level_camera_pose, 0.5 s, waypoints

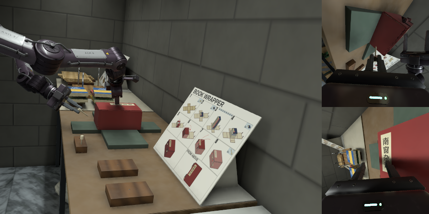R -178 308 1390, -3 69 72, 23 71 -67, 60. L -323 358 1264, 90 42 -10, 41 -78 47, 10. Base. Camera 457, 3 24 97, 99 -11 0
R456577598497569572523571433060 L419590566590542490541422547010 B500500500

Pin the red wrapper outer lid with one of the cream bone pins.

R456578598497569572523571433060 L415590579595525481528406519000
